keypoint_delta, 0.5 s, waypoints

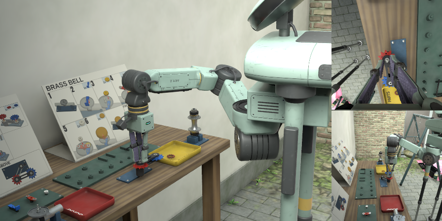R -104 593 1397, 0 100 0, -70 0 72, 15. Camera 675, -1 30 95, 100 4 0

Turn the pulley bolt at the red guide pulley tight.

R492500501508500540493500462
